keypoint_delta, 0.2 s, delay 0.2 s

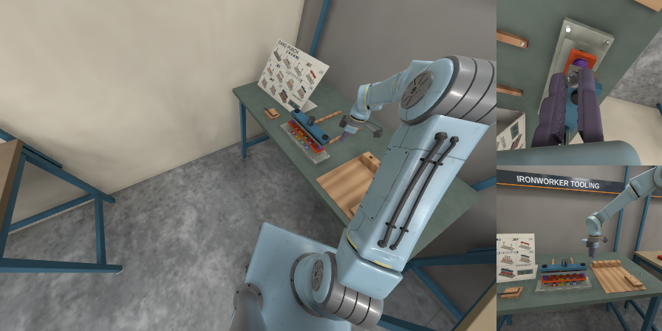R 407 528 484, 1 100 -1, -48 0 -88, 12. Camera 701, 0 84 54, 100 0 0

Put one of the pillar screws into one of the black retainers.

R429490557546492477564492495
